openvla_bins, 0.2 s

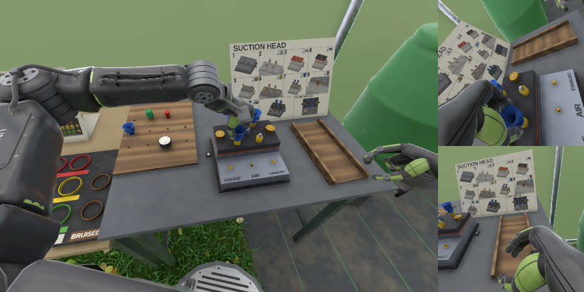R 421 59 487, -71 39 58, 10 -76 64, 37, tips 15 21 124, 23 73 125, 7 73 125, -10 40 66, -21 39 59. L 60 -40 537, 1 65 76, -78 49 -40, 16, tips 15 -25 124, 15 -65 125, 7 -45 63, -10 -43 56, -22 -42 51. Base. Head 10 49. Camera 511, 0 -66 -75

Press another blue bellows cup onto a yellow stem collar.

128 128 128 128 128 128 99 128 128 128 128 128 128 128 128 128 128 128 128 128 128 128 128 127 127 128 128 128 6 125 157 141 123 103 140 128 128 128 128 128 128 128 128 128 128 128 128 128 128
